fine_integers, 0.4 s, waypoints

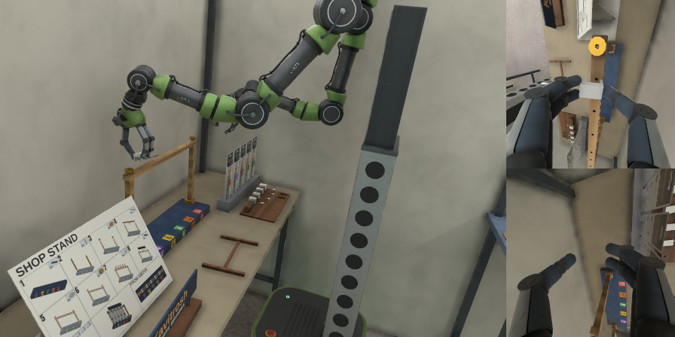R 579 -144 330, 31 -12 -94, -95 3 -31, 43, tips 0 -30 145, 12 30 146, -12 29 147. L 591 457 366, -30 6 -95, 95 -2 -30, 28, tips 0 24 146, 12 -21 147, -12 -22 146. Base. Camera -125 1424 794, 30 -88 -36, -93 -36 10
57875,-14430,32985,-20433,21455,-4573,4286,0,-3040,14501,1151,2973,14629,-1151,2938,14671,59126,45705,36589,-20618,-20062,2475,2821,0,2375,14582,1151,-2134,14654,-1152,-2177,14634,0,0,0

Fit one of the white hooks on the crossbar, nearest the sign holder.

57874,-14534,32934,-20429,21455,-4568,4288,0,-3049,14498,1151,2983,14623,-1151,2949,14664,59542,46294,34589,-20154,-20979,2622,1399,0,1548,14307,1152,-1413,14461,-1151,-1581,14455,19,1,-1
